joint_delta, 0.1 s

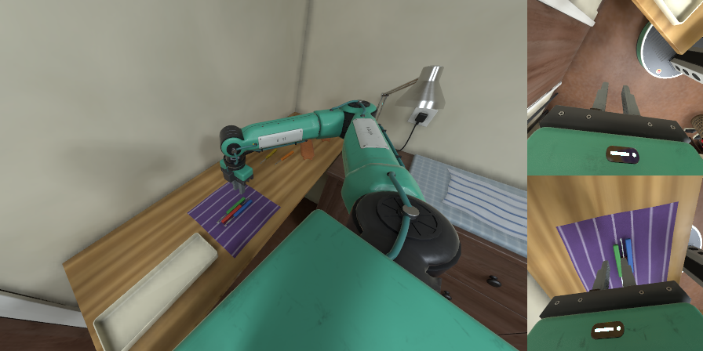R joints 84 62 -91 121 -96 85 -37, 484 -284 899, 0 0 -100, -99 -12 0, 21. L joints 15 83 -10 139 90 -98 -4, 351 376 962, -1 0 -100, -81 -58 0, 26. Torso joints 601. Base. Head -43 45. Camera 112 -56 1395, 51 -49 -71, -69 -73 0

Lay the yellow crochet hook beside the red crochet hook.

R529538473453517489409502 L511501495500505497501500 T497 B500500500 E501500
